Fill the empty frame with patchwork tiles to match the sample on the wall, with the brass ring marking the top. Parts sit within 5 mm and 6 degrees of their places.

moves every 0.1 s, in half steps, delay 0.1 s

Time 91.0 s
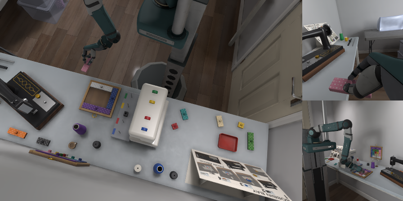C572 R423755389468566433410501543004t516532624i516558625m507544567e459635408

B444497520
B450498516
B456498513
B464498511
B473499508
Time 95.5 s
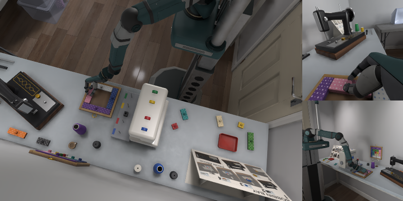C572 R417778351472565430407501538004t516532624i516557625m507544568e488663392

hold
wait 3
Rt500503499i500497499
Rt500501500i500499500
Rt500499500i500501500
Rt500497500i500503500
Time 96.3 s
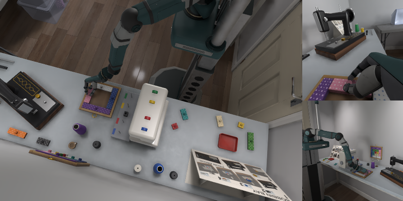C572 R417778351472565430407501538005t515532624i516558626m507544568e488664392

Rt500495500i499505500
Rt500493500i499509500m500500502
Rt500497500i499507500
hold
R500496500m499500502
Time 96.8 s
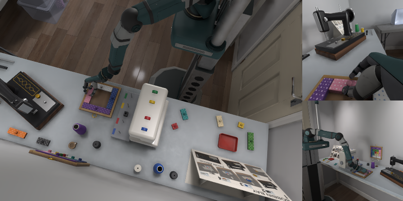C572 R417778351472565430407501538015t515526624i515567625m507544569e488664392

R503482497t500501500m499500502
R506464492500498500500
R511446485500496500500m500500502
R517432478500496500500m500500502
R524420470500494500500m500500502
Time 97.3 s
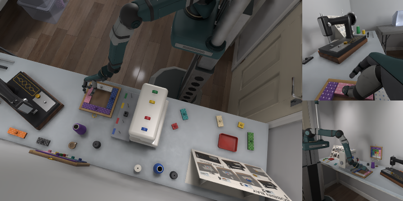C572 R419767349473565429407500536014t515527624i515567626m506544572e488652390

R528414463502492500500m500500502
R531410458502490500500
R533408458500490500500
R533408458500490500500m500500501
R533408456500490500500
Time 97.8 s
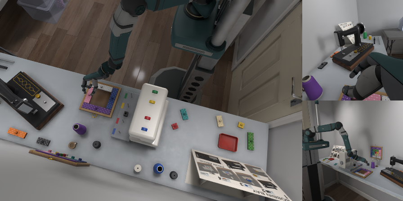C572 R427743339479566428404500528014t515527624i515567626m506544574e494629386

R533410456500490500500
R533410458500490500500
R531412458500490500500
R530418460500492500500
R527428465500492498500
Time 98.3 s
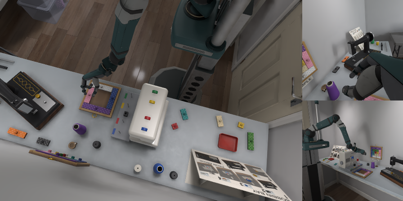C572 R435720329484566426402500520014t515527624i515567626m506544574e504609385

R524438470500494500500
R519450475500494500500
R516460480
R509476488500498500500
hold
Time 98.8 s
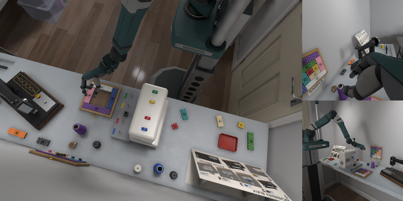C572 R440708323488566426401500516014t515527624i515567626m506544574e511600386

hold
hold
R502498500500500500500
B499500504
R500500500 B498500511
B497500520
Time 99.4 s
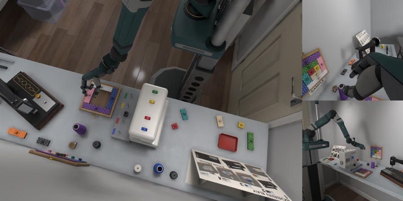C572 R441708322489566426401500515014t515527624i515567626m506544574e512600385

R502500498 B496500529
B495500538
B494500545
B493500552
R502500500 B492500558
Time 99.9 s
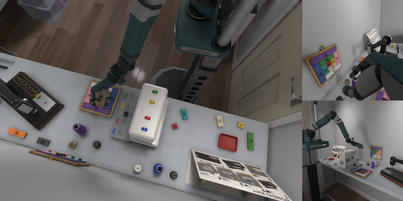C572 R457708304498566425400500502014t515527624i515567626m506544574e520600374

B491499565
B490499570
B490499574
R502498500 B489499577
R500498500500500500500 B489499581
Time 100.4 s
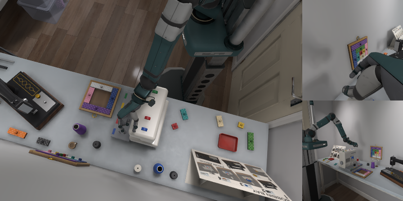C572 R495708276517566427403500477014t515527624i515567626m506544574e540600359

B488499584
B488499585
B488499586
B489499585
B489499584
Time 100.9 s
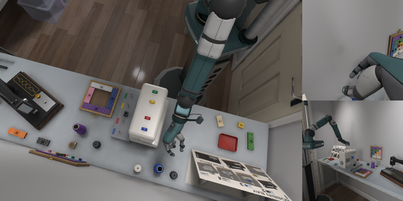C572 R550708256539566436414500449014t515527624i515567626m506544574e567600349

B489499581
B489499578
B489499574
B490499570
B491499565
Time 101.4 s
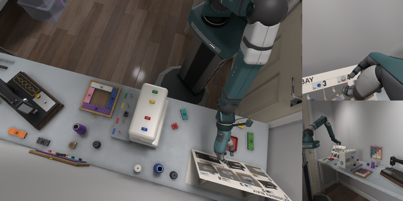C572 R604708253555566449433500426014t515527624i515567626m506544574e593600347

B492499558
B493499551
R498500500 B494499544
B495499537
B496499529
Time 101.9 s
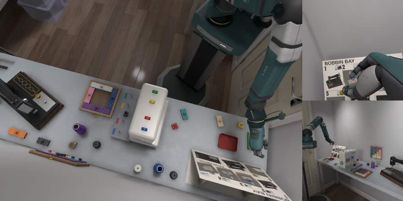C572 R640708260564566461448500415014t515527624i515567626m506544574e610600350

R498500500 B498499521
B499499512
R496500499
hold
hold
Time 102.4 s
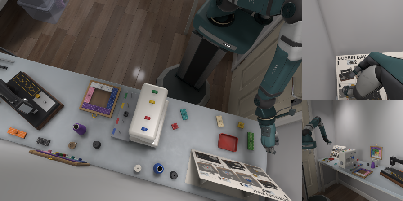C572 R649708263566566464452500412014t515527624i515567626m506544574e613600351

hold
R503518505 B500500500
R505536511
R508556519500498500500
R511568522500496500500
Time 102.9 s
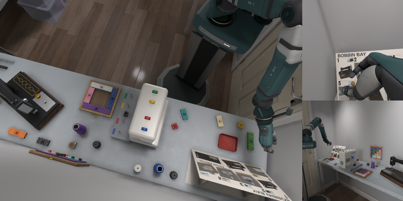C572 R650715265566566465453500412014t515527624i515567626m506544574e615604348

R514584527500496500500
R515592531500496500500
R516598533500496500500
R516598533500496500500
R515598531500494500500
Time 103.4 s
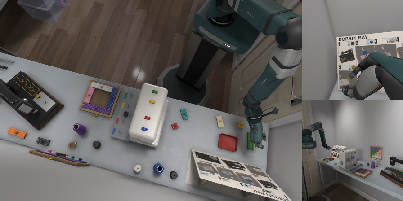C572 R654739273568566468457500410014t515527624i515567626m506544574e620622341

R515596531
R515594529500496500500
R514586526500496500500
R511576520500496500500
R506566517
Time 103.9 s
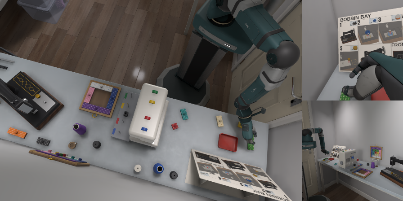C572 R658763280569566471461500408014t515527624i515567626m506544574e625643337

R502554510
R501544506
R500526502
hold
hold
